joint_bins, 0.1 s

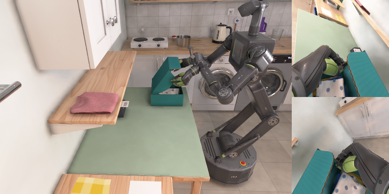R joints 38 13 -51 113 -23 -105 148, 553 -97 1031, 88 26 -39, 18 -96 -23, 1, tips 16 37 124, 22 53 126, 4 54 127, -12 52 121, -28 49 110. L joints 46 26 -60 115 -11 -106 162, 558 142 1024, 89 -23 -39, -15 -96 24, 1, tips 16 -36 124, 22 -51 126, 4 -52 124, -13 -50 122, -28 -49 109. Torso joints 459. Base. Camera 668 1381 1625, 6 -86 -51, -100 -5 -3

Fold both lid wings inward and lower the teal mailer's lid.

128 128 128 128 128 128 128 0 128 128 128 128 128 128 128 128 128 128 128 128 128 128 128 128 128 128 128 128 128 128 0 128 128 128 128 128 128 128 128 128 128 128 128 128 128 128 128 128 128 128
